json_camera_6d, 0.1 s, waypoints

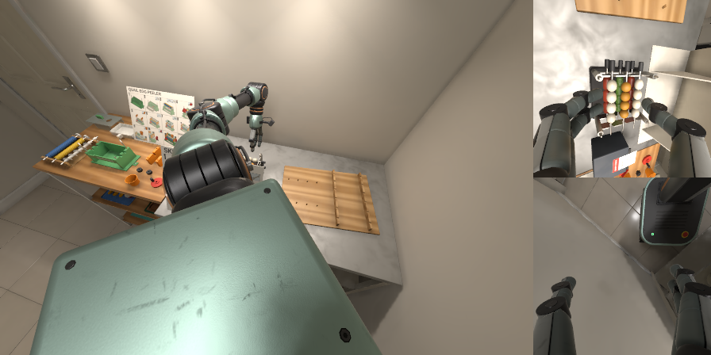R 272 621 386, 2 70 72, -47 -63 63, 126, tips 0 -75 146, 12 74 147, -12 74 147. L -56 -151 849, -7 86 50, -24 47 -85, 53, tips 0 36 145, 12 -34 147, -12 -34 147. Base. Head 66 52. Camera 1590, 0 -61 -79
{"right": {"position": [0.272, 0.621, 0.386], "rotation": [-0.884, 0.347, -0.312, -0.466, -0.626, 0.625], "gripper": 0.126, "thumb": [0.000, -0.075, 0.146], "index": [0.012, 0.074, 0.147], "middle": [-0.012, 0.074, 0.147]}, "left": {"position": [-0.056, -0.151, 0.849], "rotation": [0.968, 0.181, -0.172, -0.238, 0.470, -0.850], "gripper": 0.053, "thumb": [0.000, 0.036, 0.145], "index": [0.012, -0.034, 0.147], "middle": [-0.012, -0.034, 0.147]}, "base": [0.000, 0.000, 0.000], "head": [1.149, 0.916]}

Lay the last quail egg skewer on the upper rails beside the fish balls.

{"right": {"position": [0.273, 0.621, 0.387], "rotation": [-0.884, 0.347, -0.312, -0.467, -0.630, 0.621], "gripper": 0.126, "thumb": [0.000, -0.075, 0.146], "index": [0.012, 0.074, 0.147], "middle": [-0.012, 0.074, 0.147]}, "left": {"position": [0.003, -0.155, 0.817], "rotation": [0.969, 0.175, -0.174, -0.237, 0.466, -0.852], "gripper": 0.060, "thumb": [0.000, 0.039, 0.145], "index": [0.012, -0.038, 0.146], "middle": [-0.012, -0.038, 0.147]}, "base": [0.000, 0.000, 0.000], "head": [1.146, 0.916]}
